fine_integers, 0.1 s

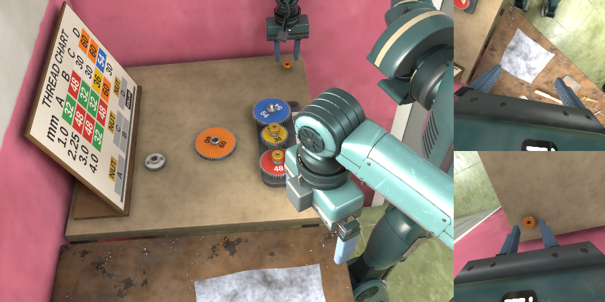R 71 -630 44, -1 0 -100, 90 -44 -1, 40. L 416 12 349, 0 0 -100, 0 100 0, 110. Base. Camera 665 317 979, -24 -59 -77, -89 45 -7
7064,-63046,4382,-26642,-16520,47,4031,41620,1159,34922,-6,31412,-13,11000,0,0,0

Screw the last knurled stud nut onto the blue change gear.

7080,-63092,4291,-26451,-16840,54,4031,41644,1187,34890,-11,31415,-6,11000,-1,0,0
